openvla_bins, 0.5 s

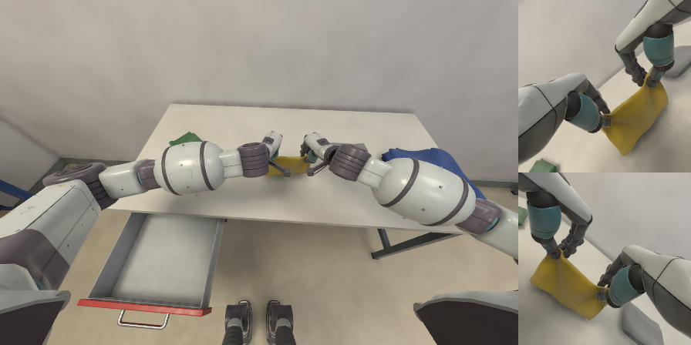R 195 -70 713, -4 29 96, -18 -94 27, 3, tips 24 43 154, 32 66 156, 6 67 155. L 56 -74 714, 7 28 96, -30 92 -25, 0, tips 22 -47 154, 28 -70 155, 5 -66 154. Base. Head 0 55. Camera 1489, 0 -57 -82

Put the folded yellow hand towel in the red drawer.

126 126 121 129 129 128 0 128 128 128 129 127 127 128 128 128 126 126 122 130 128 128 0 128 128 128 128 128 128 128 128 128 128 128 128 128 128
